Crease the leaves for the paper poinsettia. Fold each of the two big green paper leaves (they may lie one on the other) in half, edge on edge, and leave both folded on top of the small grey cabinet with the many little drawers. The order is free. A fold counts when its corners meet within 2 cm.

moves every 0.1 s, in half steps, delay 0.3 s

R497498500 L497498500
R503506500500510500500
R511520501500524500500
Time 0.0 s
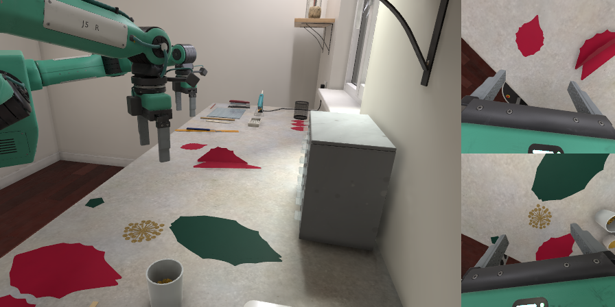C521 R461559403500600499555499417110e401485334 L460567538500600501556501417110e378526581

R517532502500532500500
R518534504500536500500
R517532502500536500500
R517532502502536499500 L496498501
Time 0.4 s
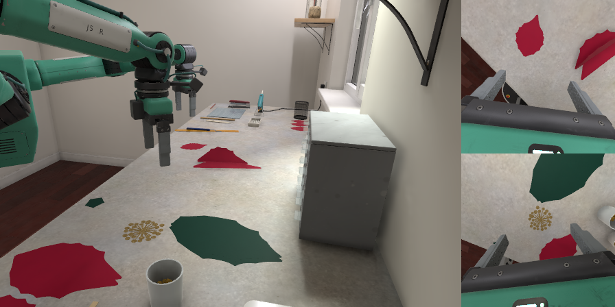C521 R463562403499600499545499411110e403485335 L460567538500600501556501417110e379526581

R518532501500536497500
R518532501499536498500
R520532503500536500500e532500518
R520534503502536499500
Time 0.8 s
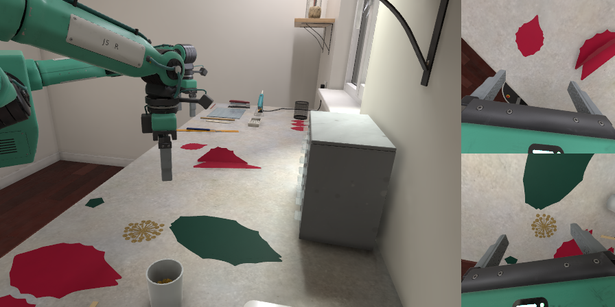C521 R467569403499600500520500402110e408485337 L460567538500600501556501417110e379526581

R517532502502536499500
R517532502500536500500
R518532504500536500500
R520532503500536500500
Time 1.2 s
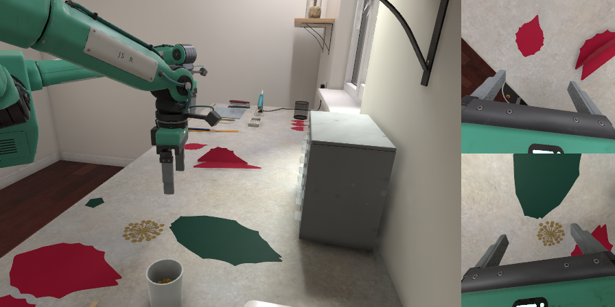C521 R472577404500600499493499400110e414485341 L460568538500600501556501417110e378526581

R518532501502536499500
R517532502502536499500
R511524501500526500500
hold
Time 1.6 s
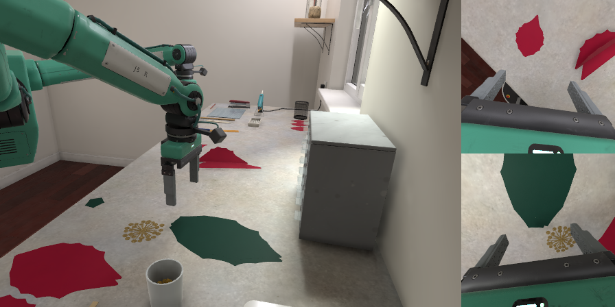C521 R477584404499600500467499406110e420487343 L460567538500600501556501417110e378526581

hold
R497496500500500497500
Re505496506
hold
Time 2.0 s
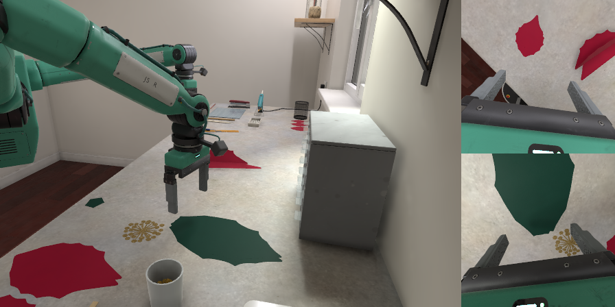C521 R479589405499600500453499412110e424488345 L460568538500600501556501417110e378526581

hold
hold
R496496501500500500500
R496502501
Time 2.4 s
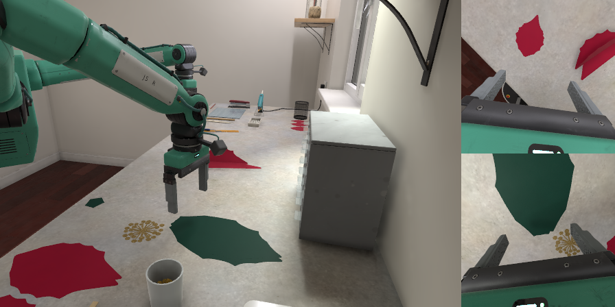C521 R479589404500600500453500412110e424487346 L460567538500600501556501417110e378526581

R493518500
R487536500
R486548498
R486552498
R489546499
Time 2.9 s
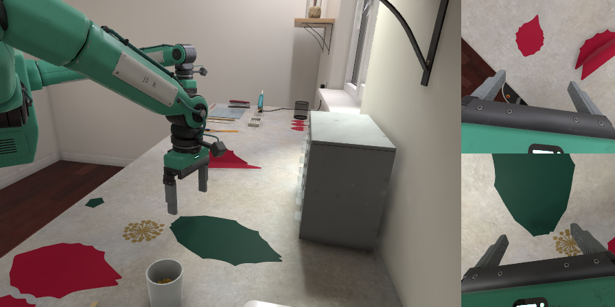C521 R479590405500600500453500412110e424488346 L460567538500600501556501417110e378526581

R492538499
R494528499
R497520500e515512506
hold
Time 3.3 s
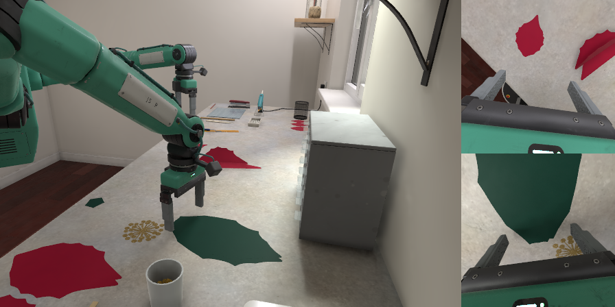C521 R477601404500600500453500412110e428493345 L460567538500600501556501417110e378526581

hold
hold
R497502500
R497504500
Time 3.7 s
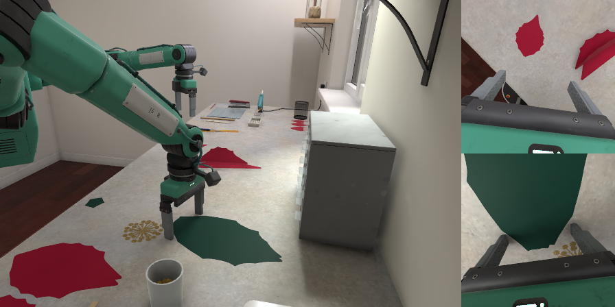C521 R477606404500600500453500412110e430494346 L460567538500600501556501417110e378526581

R498508501
hold
hold
R497508500
hold
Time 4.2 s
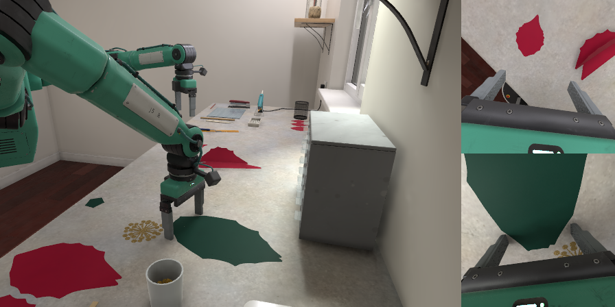C521 R477606404500600499453499412109e431495346 L459567538500600501556501417110e378526581

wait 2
R497506500502500499460
R497506500502500499460
R497506500503500500463
hold
R500506503
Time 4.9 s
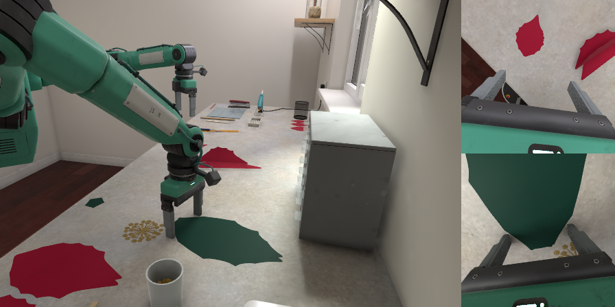C521 R477606404500600499453499412089e431495347 L460567538500600501556501417110e379526581

hold
R498506501502500499500
hold
hold
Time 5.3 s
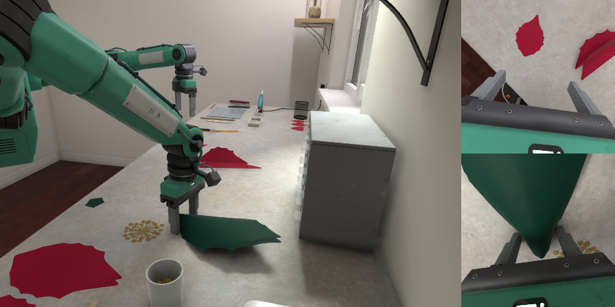C521 R476606404499600499453499412063e431495346 L459567538500600501556501417110e379526581

R498506501502500499490
R498506501502500499490
R498506501503500500490
R498506501503500500490
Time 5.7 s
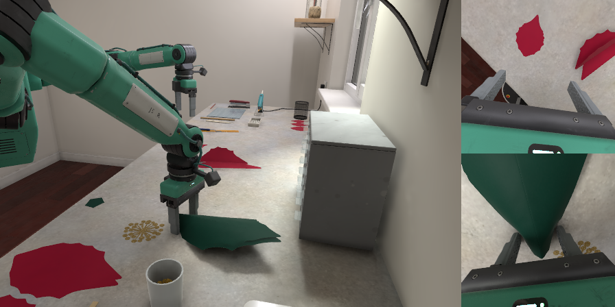C521 R476606404500600499453499412062e431495346 L460567538500600501556501417110e379526581

R498506501502500499490
R498506501502500499490
R498506501500500500490
R498506501500500500490
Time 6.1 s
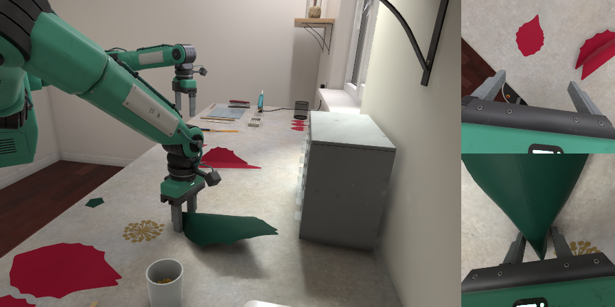C521 R477606404500600499453499412036e431495346 L460567538500600501556501417110e379526581

R498500501500500500490
R497498500500500500490
R497498500500500500491
R497498500502500499492
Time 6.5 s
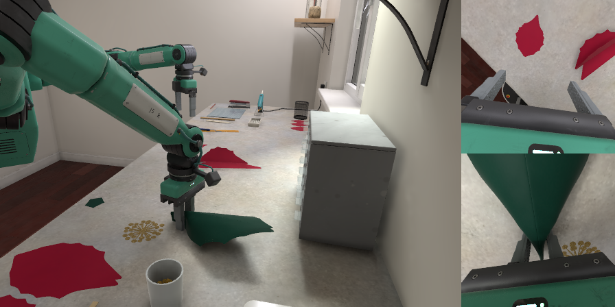C521 R477606404500600499453499412026e430495346 L460567538500600501556501417110e379526581

R497498500500500500495
hold
hold
R498500501502500499520
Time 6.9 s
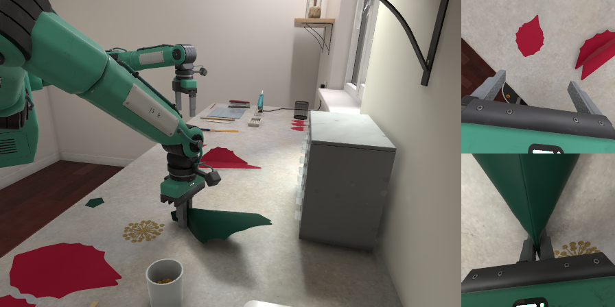C521 R477606404500600500453499412008e430495346 L460567538500600501556501417110e378526581

R498498501503500498540
R498490501502500499540
R499482498500500500540
R498482501500500500540
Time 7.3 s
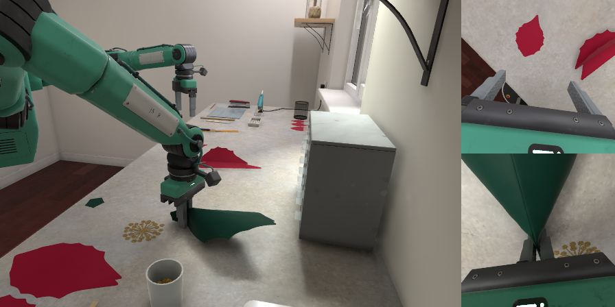C521 R477606404500600500453500412018e430495346 L460567538500600501556501417110e378526581

R497492500499500498540
R497496500499500498522
R497498500
hold
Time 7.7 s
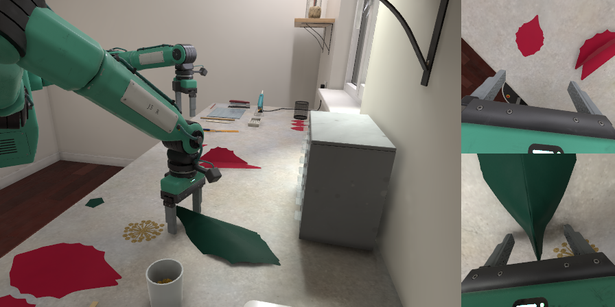C521 R477603404500600500453500412097e429494346 L460567538500600501556501417110e378526581

hold
R496496501
hold
R496496501
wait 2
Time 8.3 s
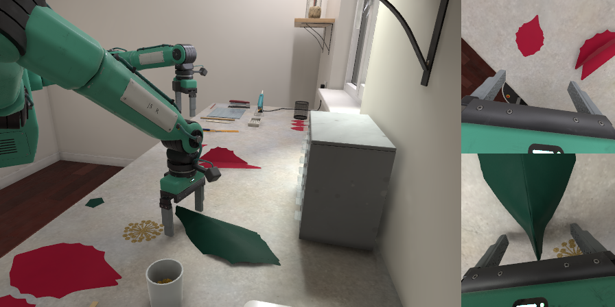C521 R477603404500600500453500412110e429493346 L460567538500600501556501417110e378526581

R513502490500502500500
R528508481500504500500
R534510479500506500500
R531508481500506500500
R525504483500504500500
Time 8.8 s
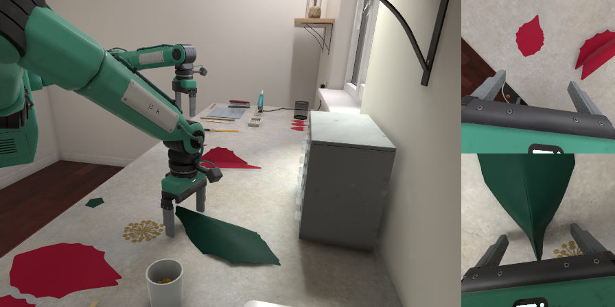C521 R479604403500600500452500412110e429494346 L460567538500600501556501417110e378526581

R516502488
R508500494500502497500
hold
hold
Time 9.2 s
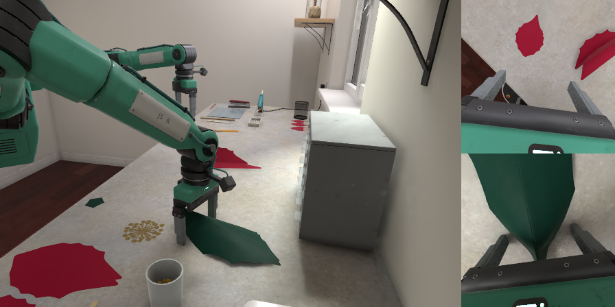C521 R485606399500600500449500414110e431498345 L460567538500600501556501417110e378526581

R500502500500500500460
R500500500500500500460
R500500500502498499460
R497502500503498498460
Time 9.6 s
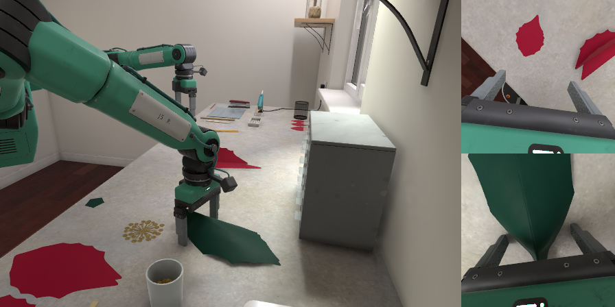C521 R486606399500600500448500415110e431498344 L460567538500600501556501417110e378526581

R497500500502500499490
R497500502502500499490
R500500503500500500490
R500500503502500499490e506502505
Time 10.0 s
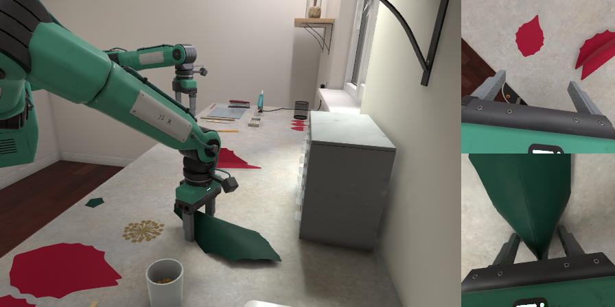C521 R486606398500600500448500415058e431499344 L460567538500600501556501417110e378526581

R498500501502500499490
R498500501502498499490
R497500502502498499490
R498500501502500499490
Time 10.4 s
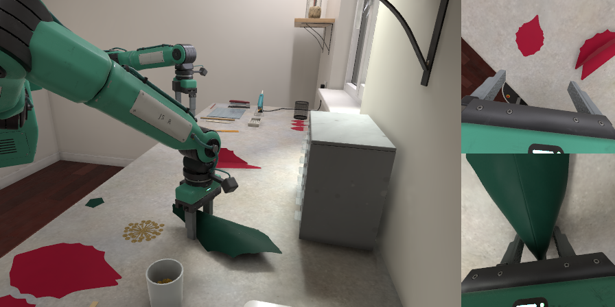C521 R486606398500600500448500415041e431498345 L460567538500600501556501417110e378526581

R500500503502500499490
R498500501500500500490
R498500504500500500490
R497500502502500499490
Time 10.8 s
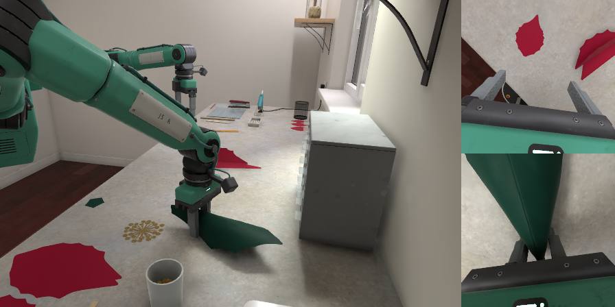C521 R486606398500600500448500415024e431498345 L460567538500600501556501417110e378526581

R497500502502500499492
R497500500500500500493
hold
hold
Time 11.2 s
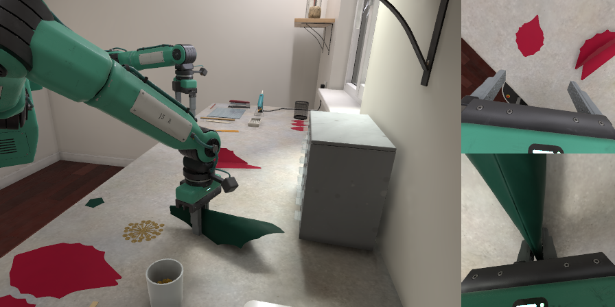C521 R486606398500600500448500415007e431498345 L460567538500600501556501417110e378526581

hold
R498500501502500499490
hold
hold
R497500500500500500540
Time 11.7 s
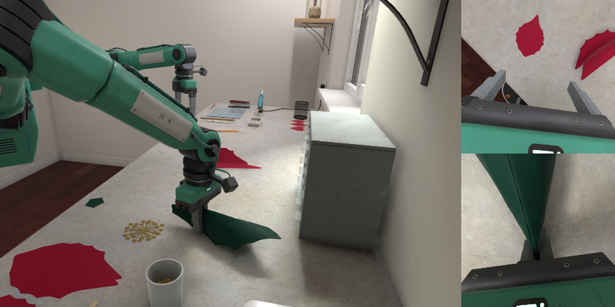C521 R486606398500600499448499415006e431498345 L460567538500600501556501417110e378526581

R498500501500500500540
R497500500500500500540
R495500496500500500534
hold
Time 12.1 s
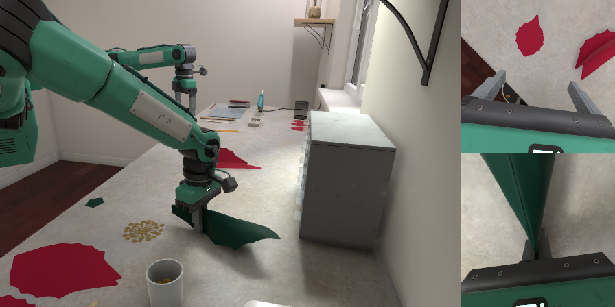C521 R486606399500600500448500415010e431498345 L460567538500600501556501417110e378526581

hold
R496498498500500500540
R504484495500500500540
R514468489500500500524
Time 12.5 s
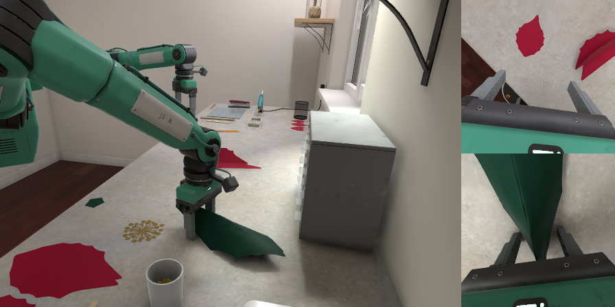C521 R487606399500600500448500415064e431498345 L460567538500600501556501417110e378526581

R525466483
R529474482
R528486484
R522494486
